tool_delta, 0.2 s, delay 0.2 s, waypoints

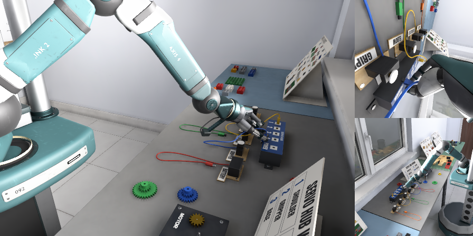R 271 385 677, 75 58 -33, 40 0 92, 2, tips 15 34 125, 16 58 126, 7 45 63. Base. Camera 452, 0 44 90, 100 -1 0

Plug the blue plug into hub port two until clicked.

R481534499500499500498t500508498i501492497m500500500 B500500499
